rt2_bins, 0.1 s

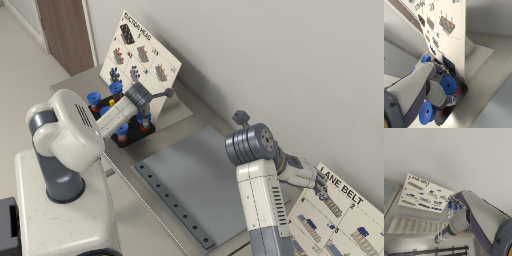R 500 -118 519, 0 0 -100, 100 0 0, 96, tips 15 -12 123, 21 106 124, 4 106 125, -13 107 122, -28 104 102. L 315 643 102, 2 0 -100, -3 -100 0, 49, tips 15 -15 124, 24 -79 125, 6 -79 125, -9 -40 64, -21 -39 58. Base. Camera 122 -775 1445, 18 69 -70, 96 -28 -3

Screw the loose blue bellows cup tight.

0 128 128 128 128 128 128 0 128 128 128 128 128 128 128 128 128 128 128 128 128 128 128 128 128 129 129 128 145 141 128 125 128 128 131 128 128 131 128 128 128 128 128 128 128 128 128 128
